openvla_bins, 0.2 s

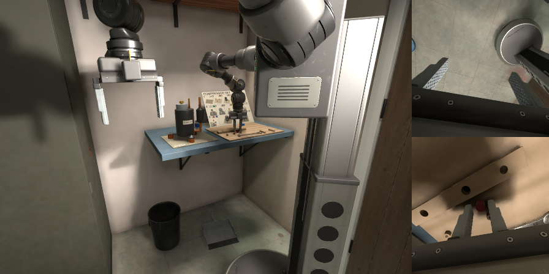R 215 -53 1300, 3 96 28, 98 -8 16, 28. L -163 -49 438, 3 96 29, 86 -17 48, 110. Base. Camera 356, -3 -96 -28

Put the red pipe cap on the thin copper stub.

128 131 129 128 128 128 65 128 128 128 128 128 128 255 128 128 128
